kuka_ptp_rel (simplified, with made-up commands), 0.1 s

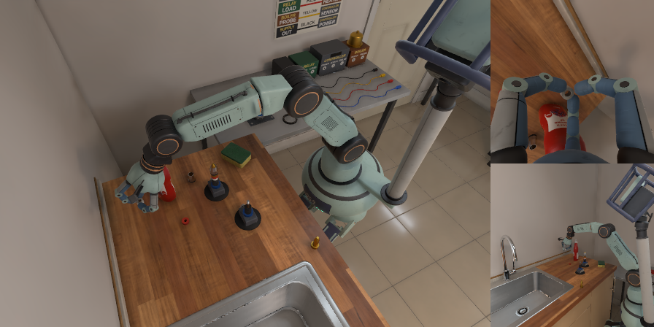R joints 15 23 66 1 51 63, 649 -177 128, 46 -16 -87, 15 -96 25, 15, tips 0 -17 132, 10 6 129, -14 10 132. Torso joints 143. Base. Camera 693 372 834, -40 -51 -76, -79 62 0

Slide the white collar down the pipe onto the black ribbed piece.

PTP_REL {A1 -0.50, A2 -3.77, A3 4.10, A4 -0.07, A5 -0.44, A6 -0.63}
GRIP(0.5)
